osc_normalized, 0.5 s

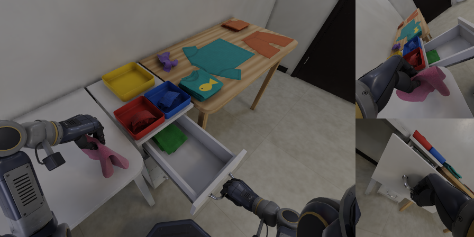R 271 -218 641, 30 23 -93, 74 56 38, 0, tips 16 46 122, 20 54 126, 4 44 123, -12 50 121, -28 62 110. L 397 209 914, 9 -7 -99, -75 65 -11, 5, tips 14 -29 124, 22 -49 125, 2 -50 127, -12 -48 122, -28 -49 109. Base. Head -6 52. Camera 107 -8 1370, 62 -6 -78, -10 -100 0

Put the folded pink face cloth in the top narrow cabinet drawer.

[0.000, 0.000, 0.000, 0.000, 0.000, 0.000, 0.99, 0.000, 0.000, 0.000, 0.000, 0.000, 0.000, 0.000, 0.000, 0.000, 0.000, 0.000, 0.000, 0.000, 0.000, 0.000, 0.044, -0.546, -0.017, 0.006, 0.013, 0.351, 1.00, 0.000, 0.000, 0.000, 0.000, 0.000, 0.000, 0.000, 0.000, 0.000, 0.000, 0.000, 0.000, 0.000, 0.000, 0.000, 0.000, 0.000, 0.000, 0.000, 0.000]
